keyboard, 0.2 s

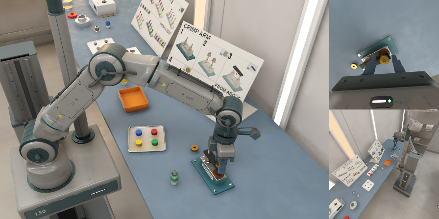R 180 840 706, -1 100 1, 3 1 -100, 44. Base. Camera 929, 0 65 76, 100 0 0

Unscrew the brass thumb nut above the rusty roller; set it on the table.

> x44
